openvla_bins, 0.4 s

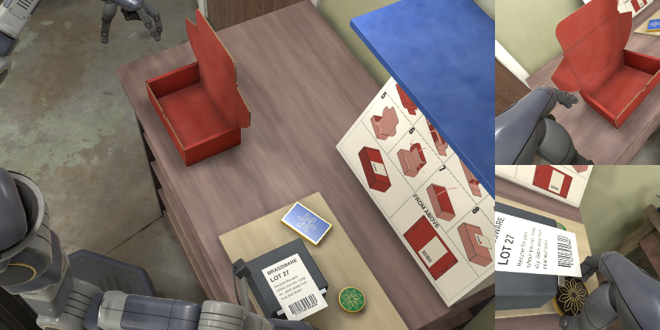R 75 323 1077, 1 45 89, 100 2 -2, 60, tips 15 9 125, 24 82 125, 6 85 125, -10 41 61, -21 40 55. L -263 -290 1340, 3 73 68, -99 10 -6, 96, tips 15 12 123, 23 -106 124, 6 -106 125, -10 -40 66, -22 -39 59. Base. Camera 1878, 0 -54 -84

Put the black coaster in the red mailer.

127 136 91 128 128 128 120 128 129 127 128 127 128 128 127 128 128 129 126 128 128 126 128 128 128 128 128 128 255 128 128 128 128 128 128 128 128 128 128 128 128 128 128 128 128 128 128
